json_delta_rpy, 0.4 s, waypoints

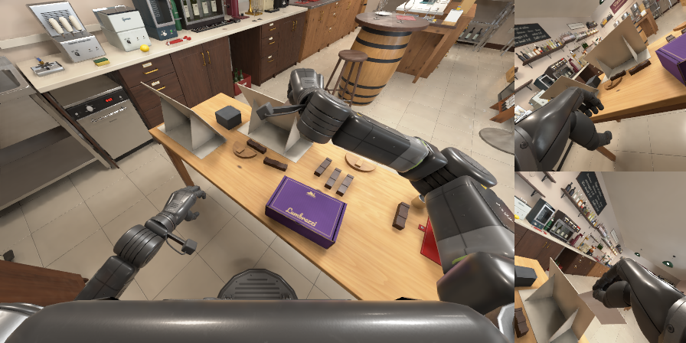R 536 -101 1211, 67 0 -74, 74 0 67, 0, tips 16 42 125, 22 53 127, 4 53 124, -12 52 121, -28 49 109. L 339 198 933, 41 -11 -91, -88 23 -42, 45, tips 15 -17 124, 21 -77 125, 4 -77 125, -13 -77 122, -28 -79 109. Base. Head 0 52. Camera 65 -1 1465, 62 0 -78, 0 -100 0

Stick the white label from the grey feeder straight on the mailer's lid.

{"right": {"position": {"x": 0.3, "y": 0.2, "z": -0.1}, "rotation": {"roll": -0.1, "pitch": 0.0, "yaw": 0.0}, "thumb": {"thumb_x": 0.5, "thumb_y": 11.9, "thumb_z": -4.1}, "index": {"index_x": -1.9, "index_y": -8.9, "index_z": -3.0}, "middle": {"middle_x": 0.6, "middle_y": -2.5, "middle_z": -1.5}, "ring": {"ring_x": 0.8, "ring_y": -2.1, "ring_z": -0.7}, "little": {"little_x": 0.1, "little_y": 0.0, "little_z": 0.0}}, "left": {"position": {"x": 0.3, "y": 0.2, "z": -0.2}, "rotation": {"roll": -0.1, "pitch": 0.1, "yaw": 0.0}, "thumb": {"thumb_x": -0.1, "thumb_y": -0.2, "thumb_z": 0.0}, "index": {"index_x": 0.0, "index_y": 0.1, "index_z": 0.0}, "middle": {"middle_x": -0.1, "middle_y": -0.3, "middle_z": 0.2}, "ring": {"ring_x": 0.0, "ring_y": 0.1, "ring_z": 0.0}, "little": {"little_x": -0.9, "little_y": -0.7, "little_z": 0.0}}, "base": {"forward": -21.6, "left": -61.6, "turn_left": 1.6}}
